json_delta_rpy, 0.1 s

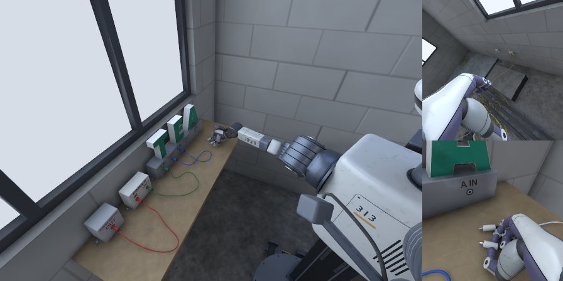R -63 -810 795, 43 -19 -88, -43 -90 -2, 1, tips 18 34 105, 19 57 107, 6 44 68, -10 40 60, -21 39 54. L 451 -13 1244, 0 0 -100, -100 0 0, 96, tips 15 12 123, 21 -106 124, 4 -106 125, -13 -107 122, -28 -104 102. Base. Camera 517 -78 1593, -47 -61 -64, -79 61 0

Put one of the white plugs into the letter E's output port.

{"right": {"position": {"x": 2.0, "y": -0.1, "z": 7.4}, "rotation": {"roll": 0.8, "pitch": -0.2, "yaw": -1.0}, "grip": 0.00, "thumb": {"thumb_x": 0.2, "thumb_y": 3.1, "thumb_z": -2.0}, "index": {"index_x": 0.6, "index_y": -3.0, "index_z": -2.5}, "middle": {"middle_x": 0.0, "middle_y": 0.0, "middle_z": -0.9}, "ring": {"ring_x": 0.1, "ring_y": 0.9, "ring_z": -0.7}}}
